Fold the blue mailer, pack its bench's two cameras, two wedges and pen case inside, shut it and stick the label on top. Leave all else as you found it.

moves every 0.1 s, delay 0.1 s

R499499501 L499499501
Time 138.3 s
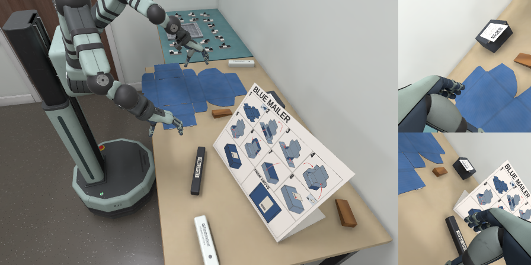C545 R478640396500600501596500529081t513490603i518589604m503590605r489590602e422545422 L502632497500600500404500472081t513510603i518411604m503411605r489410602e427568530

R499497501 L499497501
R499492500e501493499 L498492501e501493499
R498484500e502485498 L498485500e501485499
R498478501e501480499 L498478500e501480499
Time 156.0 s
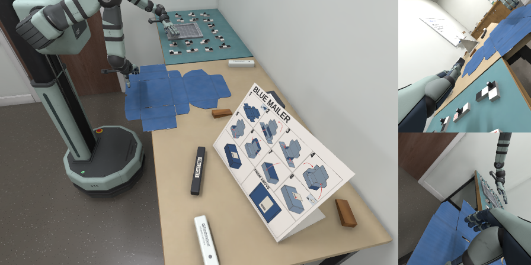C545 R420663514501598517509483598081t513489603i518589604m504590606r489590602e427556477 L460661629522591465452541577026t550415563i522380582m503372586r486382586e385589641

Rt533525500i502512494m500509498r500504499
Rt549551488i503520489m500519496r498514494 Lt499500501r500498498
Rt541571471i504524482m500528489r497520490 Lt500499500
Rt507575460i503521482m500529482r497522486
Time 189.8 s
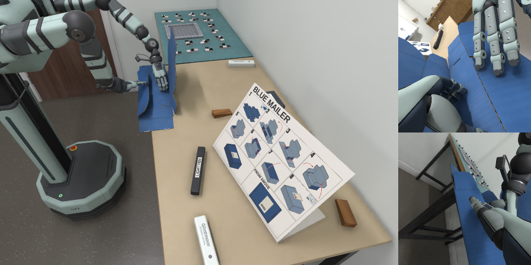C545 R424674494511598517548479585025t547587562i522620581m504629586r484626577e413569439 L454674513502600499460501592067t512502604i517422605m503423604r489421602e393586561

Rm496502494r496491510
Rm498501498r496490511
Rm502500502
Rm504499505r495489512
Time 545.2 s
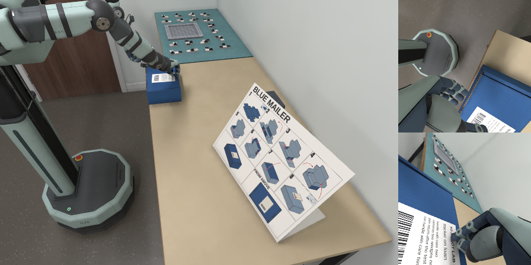C545 R473654511514596523546473585000t512540600i522540605m503540605r489538602e428562443 L435636529583554485556418511057t512495605i518426605m504426606r489425602e377550578

R481506493t496496501i500499500 L494492522
R480506493 L494491522
R479506493 L494491522
R481506495 L494491520
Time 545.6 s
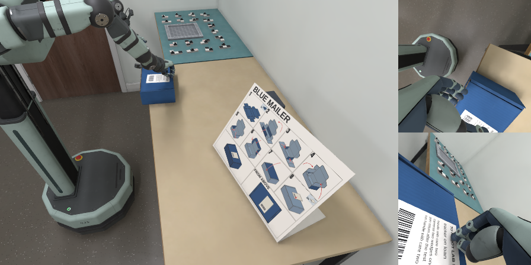C545 R467654509514596523546473585000t512540600i522540605m503540605r489538602e429559442 L432632539583554485556418511060t512497605i518424605m503425606r489424602e366549583

R491506507i499502501m501500500r500503500e501508497 L496495512
R504505518r500504500e501519500 L499498503
R518504518i499501500
R530504513
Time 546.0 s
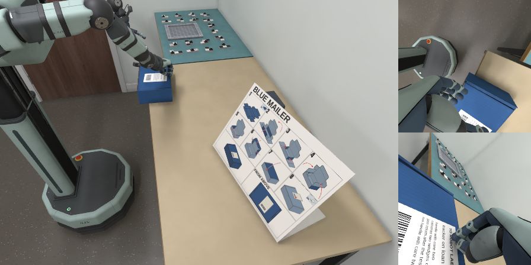C545 R466654514513596523546474585000t512539600i521541605m504537603r490541602e429560442 L431630544583554485556418511060t512497605i518424605m503425606r489424602e360550585

R534503509m499503502
R532502505
R524497491 L498498498500500500500
R514497476i501502501
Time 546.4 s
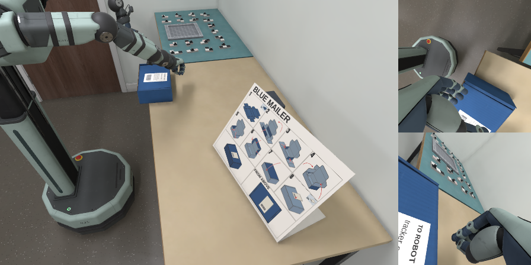C545 R481656517512597522546475585000t512539600i521540605m503539604r489542602e427571444 L432631544582555485556418511060t512497605i518424605m503425606r489424602e360550585

R499498472
R484500475
R474500482
R468500488
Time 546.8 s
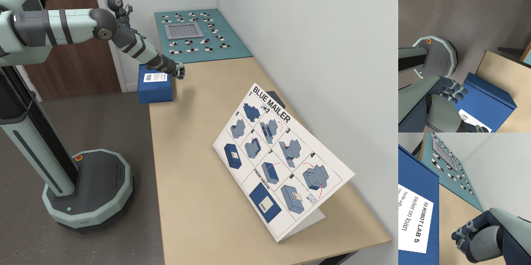C545 R479656507513597523546474585000t512539600i522542605m503539605r489542602e430567438 L431630544583555485556418511060t512497605i518424605m503425606r489424602e360550585

R465500489i500499500 L499500499
R467501490i500497499m500499500r500497500
R479501493r500496500
R492500497i499497499
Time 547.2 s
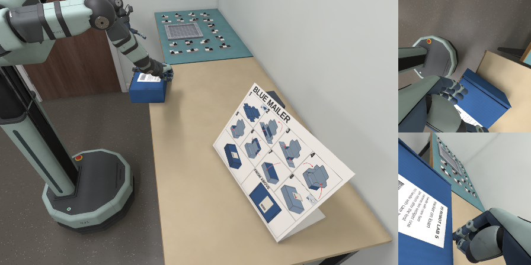C545 R465656503513597523546474585000t512539600i522540605m503539605r489541602e431558437 L431630544583555485556418511060t512497605i518424605m503425606r489424602e360550585

Ri499501500m500502500r500502500
Ri499501500
hold
hold
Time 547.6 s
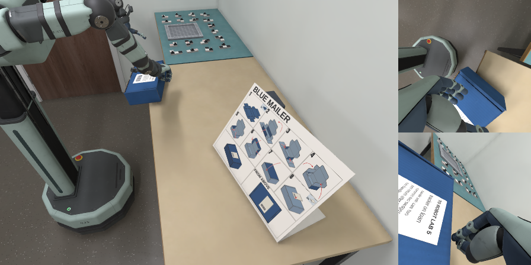C545 R464656503513597522546474585000t512539600i521540605m503539604r489541602e431558437 L431631544582555485556418511060t512497605i518424605m503425606r489424602e360550585

hold
hold
hold
Rt495497500
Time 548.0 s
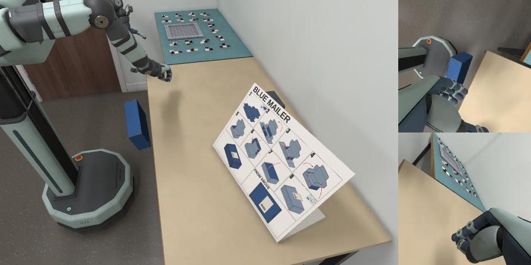C545 R464656503512597522546474585000t512539600i521540605m503539604r489542602e431558437 L431630544582555485556418511060t512497605i518424605m503425606r489424602e360550585

hold
R499491497t495494501i501503501m500503501r500502500 L499499499
R498473492t495482503i502514503m499514503r500509501 L499498501
R498464482t495470503i502529504m498527503r499525501 L498497503
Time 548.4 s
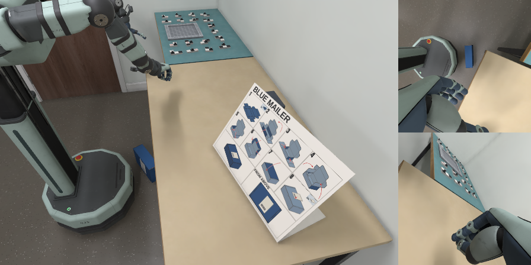C545 R464653502512597522546474585000t511538599i521540605m503540604r489543602e431556436 L431630544582555485556418511060t512497605i518424605m503425606r489424602e360550585

R498469468t496465502i502534502m500533501r500527500 L497496503
R499477457t500476500i499524500m501523499e503477469 L498496502
R500481454i497510498m502513498r501511499 L499497502
R501483454500500501500t501496500i497508498r500507499 L499498503
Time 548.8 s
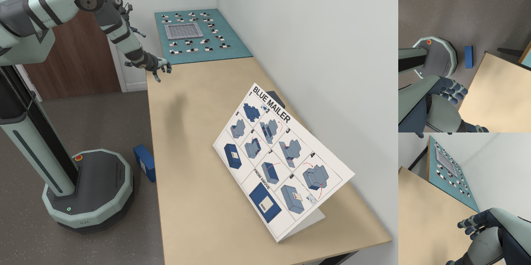C545 R464640486513597523546474585058t507502602i521570609m503574606r489571603e431540423 L431629546583555485556418511060t512497605i518424605m503425606r489424602e358550585

R500483455t503500501i498507498 L498498504
R499482455i499506497 L498497504
R499482455t503501501r500501500 L498496504
R499485463 L498497502
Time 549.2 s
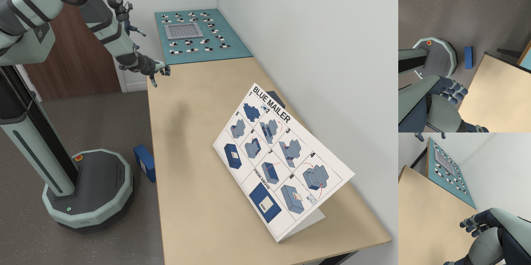C545 R464633468513597522546474585061t510502603i519574608m503576605r489576602e429533413 L431628548582555485556418511060t512497605i518424605m503425606r489424602e356550586

R499493481i499501499
Rt501500500 L499499500
R500500500
hold
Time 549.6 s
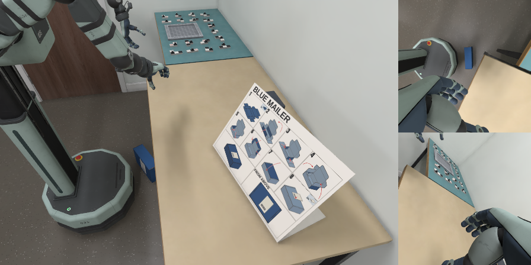C545 R464630461512597523546474585061t511502604i518576606m503576605r489576602e427530406 L430628548582555485556418511060t512497605i518424605m503425606r489424602e355551586

Rt501500501
hold
B497504500
Rt501501500 B491512500
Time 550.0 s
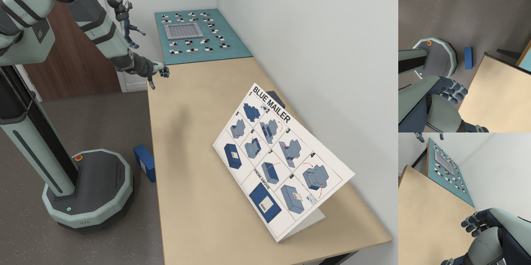C545 R464630462512597522546474585061t512502605i518575606m503576605r489576602e427530406 L430628548582555485556418511060t512497605i518424605m503425606r489424602e355551586

B484522500
B477531500
B471538500
B467544500
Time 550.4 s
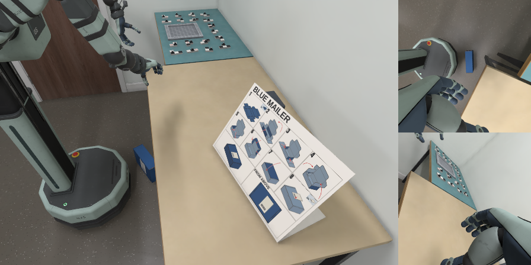C545 R454630470512597523546474585060t513503604i518575606m503576605r489576602e419530413 L421628557582555485556418511060t512497605i518424605m503425606r489424602e347551593

B464548500
B462551500
B461551500
B462551500
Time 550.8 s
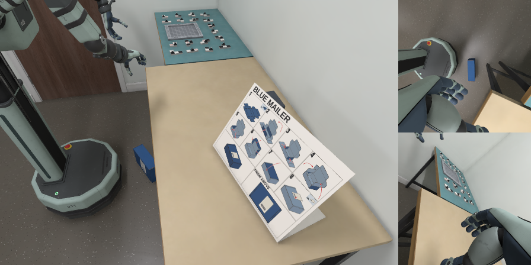C545 R434630488512597522546474585060t513503604i518575606m503576605r489576602e400530430 L400628575583555485556418511060t512497605i518424605m503425606r489424602e328551610

B464548500
B467544500
B472538500
B477530500
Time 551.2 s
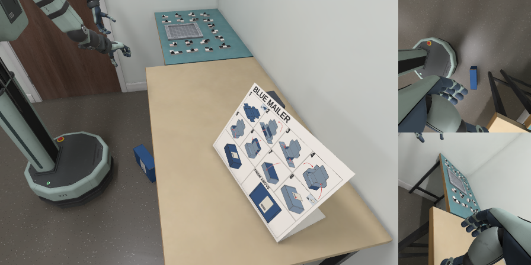C545 R414630506512597522546475585060t513503604i518575606m503576605r489576602e380530448 L380628593583554485556418511060t512497605i518424605m503425606r489424602e308551628

B483522500
B490513500
R500500497
hold
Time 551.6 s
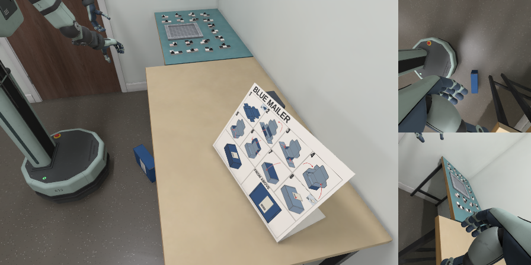C545 R406630513512597522546475585060t513503604i518575606m503576605r489576602e370530456 L372628599583554485556418511060t512497605i518424605m503425606r489424602e299550637

hold
hold
hold
hold
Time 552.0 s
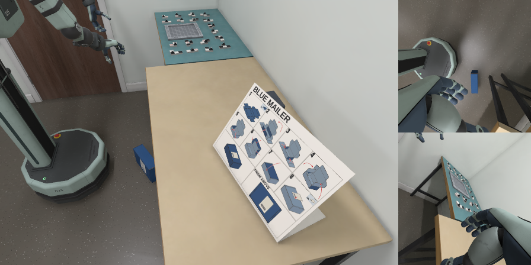C545 R407631512512597523546474585060t513503604i518575606m503576605r489576602e370530456 L373628599582555485556418511060t512497605i518424605m503425606r489424602e298551637

hold
hold
hold
hold
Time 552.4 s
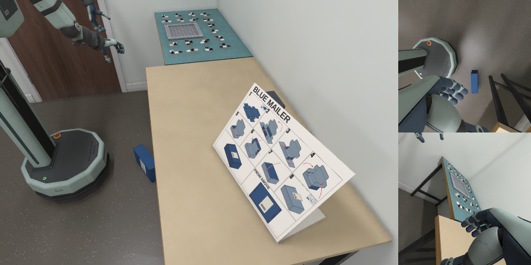C545 R407630512512597522546474585060t513503604i518575606m503576605r489576602e370530456 L373628599583555485556418511060t512497605i518424605m503425606r489424602e298551637

hold
R498501499 L498501499
R499504499e501507500 L499504499e502505500
R500508499e500510501 L499508499e502509499
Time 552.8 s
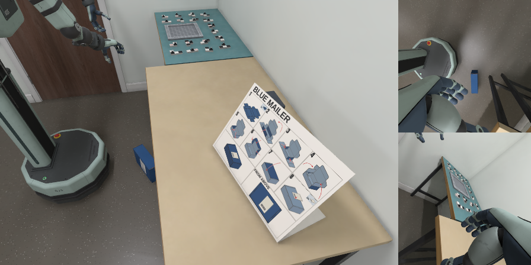C545 R406631512512597522546474585060t513503604i518575606m503576605r489576602e370530456 L373629599583555485556418511060t512497605i518424605m503425606r489424602e298551637

R500511499e500513501 L499511499e501512499
R499514499e500516500 L500514499e502515500
R499517499e500519500 L499517499e502518500
R499520499e501522501 L499519499e502520500
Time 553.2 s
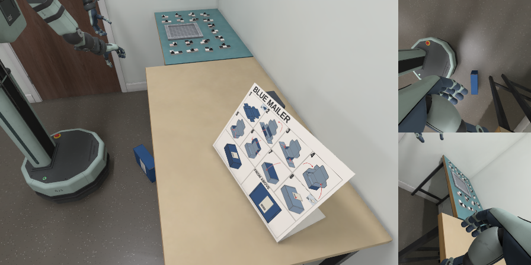C545 R407637512512597522546474585060t513503604i518575606m503576605r489576602e370535456 L373635599582555485556418511060t512497605i518424605m503425606r489424602e298556637

R499522499e502524501 L499522500e502520500
R499525499e503526501 L499525500e503521499
R499524499e502525501 L499523499e503521499
R499522499e501523501 L499521499e502521500
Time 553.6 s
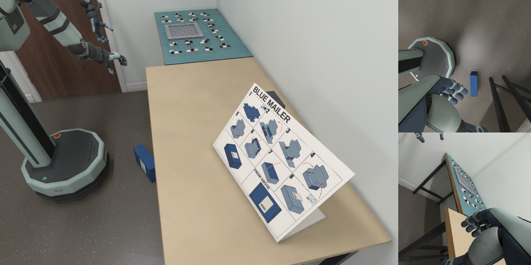C545 R407649512512597522546474585060t513503604i518575606m503576605r489576602e371548456 L373646599582555485556418511060t512497605i518424605m503425606r489424602e299568637

R499519499e501521500 L499519499e502520500
R499517499e500519500 L499517499e502518500
R499518499e500520500 L499518499e502518499
R499520500e500522501 L499520499e502520499
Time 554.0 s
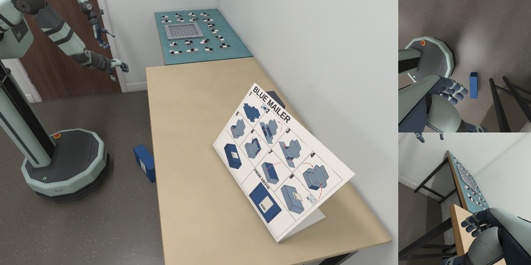C545 R407656512512597522546474585060t513503604i518575606m503576605r489576602e371554456 L373654599583555485556418511060t512497605i518424605m503425606r489424602e299574637

R499520500e500522501 L499520499e501521500
R499521499e501522500 L499520499e501522500
R499520499e501521500 L499519500e502520500
R500518499e501520500 L499518500e502518499
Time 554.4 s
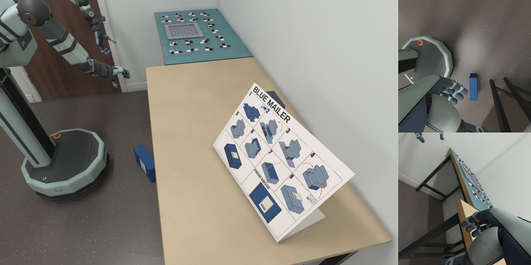C545 R407666512512597522546475585060t513503604i518575606m503576605r489576602e371564456 L373663599582555485556418511060t512497605i518424605m503425606r489424602e299584637

R500518499e500520501 L499518499e502518499
R499520499e501522501 L499520499e502520499
R499518499e500520500 L500518499e502520500
R499518499e500520500 L500517499e502519500
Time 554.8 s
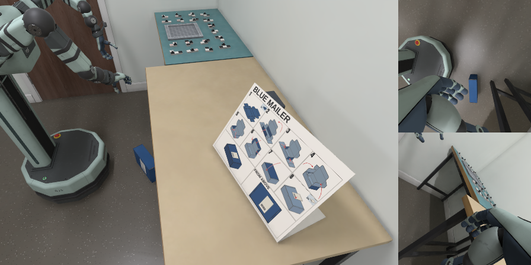C545 R407674512512597522546475585060t513503604i518575606m503576605r489576602e371573456 L373672599582555485556418511060t512497605i518424605m503425606r489424602e299592637

R499518499e500520501 L499518499e501519500
R499521499e501522501 L499520499e502520500
R499520500e501522500 L499520500e502520500
R500519500e501521500 L499519500e502519500
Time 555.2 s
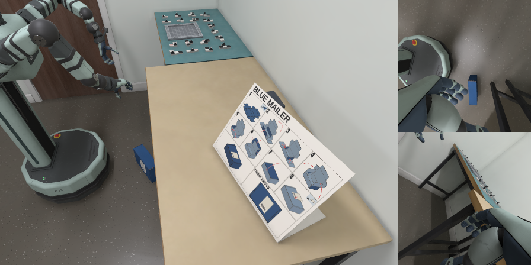C545 R407683512512597522546475585060t513503604i518575606m503576605r489576602e371581456 L373681599582555485556418511060t512497605i518424605m503425606r489424602e299601637

R500517499e500519500 L499517499e501518499
R499519499e500521501 L499518499e502519499
R499519499e500521501 L499519499e502520499
R499520499e501522500 L500520499e502521500
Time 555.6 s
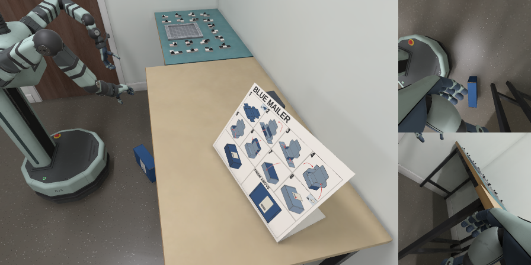C545 R407693512512597522546474585060t513503604i518575606m503576605r489576602e371592456 L373690599582555485556418511060t512497605i518424605m503425606r489424602e299612637

R499520499e501521500 L500519499e502520500
R499519499e500520501 L499518500e501519500
R499518500e500520501 L499519500e501519500
R499519500e501521500 L499520499e502520500
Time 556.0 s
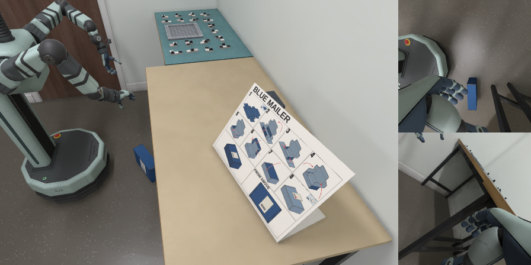C545 R407701512512597522546474585060t513503604i518575606m503576605r489576602e371599456 L373698599582555485556418511060t512497605i518424605m503425606r489424602e299618637

R500519499e501520500 L499518499e502518499
R500519499e500520500 L499518499e501518499
R499519499e500521500 L500519499e501520500
R499519499e500521500 L500519500e501521500
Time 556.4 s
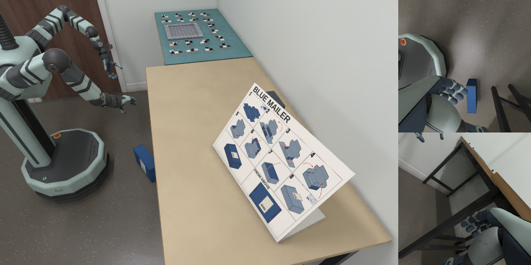C545 R407709512512597522546475585060t513503604i518575606m503576605r489576602e371607456 L373707599583555485556418511060t512497605i518424605m503425606r489424602e299627637

R500520499e501522501 L499520500e501520500
R500520500e501521501 L499519499e501519500
R499518500e500520500 L499518499e501519500
R499518499e500520500 L499518499e501520500
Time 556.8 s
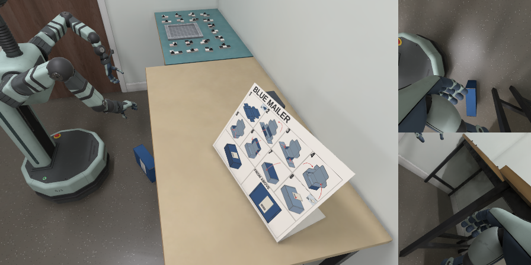C545 R407719512512597522546475585060t513503604i518575606m503576605r489576602e371618456 L373717599583555485556418511060t512497605i518424605m503425606r489424602e299638637

R499519499e500521501 L499519500e502520500
R499519500e500520501 L500518500e501519499
R500516500e499518500 L500515499e501519500
R500512499e498515499 L499512499e500517500
